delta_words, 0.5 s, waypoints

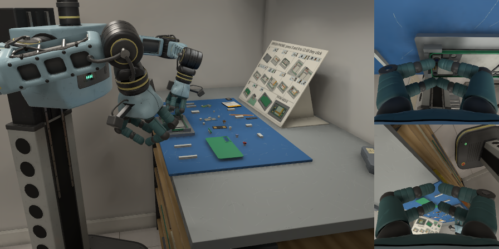R -80 262 637, 15 94 31, -91 0 42, 4, tips 19 -10 109, 19 10 109, -19 9 109, -19 -10 109. L -63 370 1148, -33 94 -6, 19 0 -98, 3, tips 19 9 110, 19 -10 110, -19 -7 108, -19 7 108. Base. Camera 401, 0 33 94, 100 1 0

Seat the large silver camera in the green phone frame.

R right 0 open 1i500501500m500500500r500500500 L down 1 tipaway 0 close 1t500500499i500500501m500501500r500501500 B500500500
